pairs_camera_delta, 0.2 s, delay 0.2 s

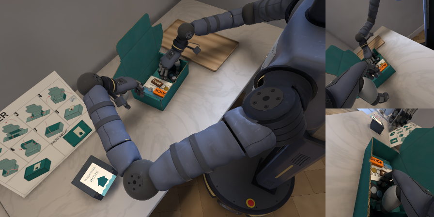R 45 -164 1035, 11 54 84, -82 52 -22, 47, tips 15 16 124, 21 77 125, 4 78 125, -13 78 122, -27 80 109. L -109 -33 802, 14 52 84, -64 69 -33, 54, tips 15 -12 125, 21 -81 125, 4 -81 126, -12 -81 121, -28 -84 110. Base. Camera 811, -13 -53 -84

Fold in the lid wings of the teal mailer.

R: position x=-4 y=-35 z=-47 rotation rx=-1.7 ry=-7.2 rz=-11.4 grip=+4 thumb thumb_x=+0 thumb_y=-3 thumb_z=+0 index index_x=+0 index_y=+4 index_z=+0 middle middle_x=+0 middle_y=+4 middle_z=+0 ring ring_x=+0 ring_y=+3 ring_z=+0 little little_x=+0 little_y=+4 little_z=+0 | L: position x=-24 y=-21 z=-10 rotation rx=+5.8 ry=+2.1 rz=+8.0 thumb thumb_x=+0 thumb_y=+0 thumb_z=+0 index index_x=+0 index_y=+1 index_z=+0 middle middle_x=+0 middle_y=+0 middle_z=+0 ring ring_x=+0 ring_y=+1 ring_z=+0 little little_x=+0 little_y=+0 little_z=+0 | base forward=+0 left=+0 turn_left=+0.0
